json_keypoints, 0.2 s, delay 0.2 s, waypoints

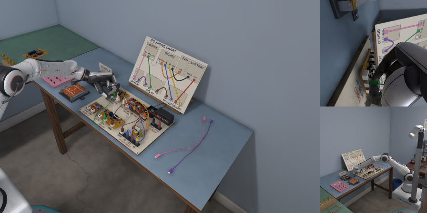R 818 107 856, 8 -77 -63, 100 3 9, 0, tips 22 53 153, 26 80 156, 9 64 89, -14 61 79, -31 60 72. Base. Camera 135 -671 1719, 62 42 -66, 63 -77 11
{"arm": {"points": [808.2, 199.2, 932.1, 807.8, 106.5, 855.2, 827.7, 107.1, 857.0], "thumb": [22.4, 53.0, 153.0], "index": [25.9, 80.1, 155.6], "middle": [9.1, 64.3, 89.4], "ring": [-14.3, 60.7, 79.3], "little": [-31.2, 59.7, 72.3]}, "base": [0.0, 0.0, 0.000]}

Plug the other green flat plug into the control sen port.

{"arm": {"points": [808.3, 198.5, 928.5, 806.5, 105.5, 852.0, 827.0, 106.0, 853.7], "thumb": [22.4, 50.4, 153.1], "index": [26.1, 81.1, 155.7], "middle": [9.1, 64.4, 89.5], "ring": [-14.9, 60.4, 79.8], "little": [-30.6, 59.6, 72.3]}, "base": [0.3, -0.3, 0.000]}
